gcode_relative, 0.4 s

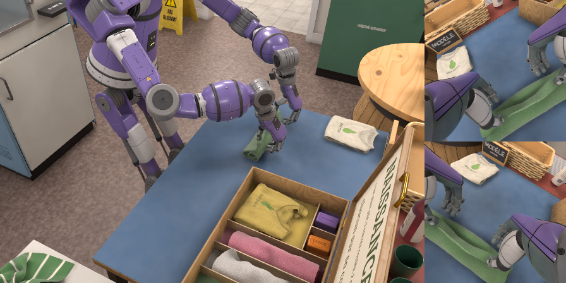R 517 -62 848, -40 12 -91, 92 8 -39, 27, tips 15 26 124, 21 68 125, 4 68 125, -12 69 121. L 518 75 849, -39 -12 -91, -92 8 38, 27, tips 15 -26 125, 21 -68 125, 4 -68 125, -13 -68 122. Base. Camera 787 -1004 1699, -33 67 -66, 89 45 0

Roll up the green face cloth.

T1 G91 G1 X2.8 Y-0.1 Z0.1 A-0.1 B1.1 C0.0 S40.1
T1 M100 (thumb) -0.1 -4.1 0.0
T1 M100 (index) 0.0 5.6 0.0
T1 M100 (middle) 0.0 5.5 0.0
T1 M100 (ring) 0.0 5.6 0.0
T2 G91 G1 X2.2 Y0.1 Z0.1 A0.1 B1.2 C0.0 S39.0
T2 M100 (thumb) -0.1 5.3 0.0
T2 M100 (index) 0.1 -4.0 0.0
T2 M100 (middle) 0.0 -5.1 0.0
T2 M100 (ring) 0.0 -4.0 0.0
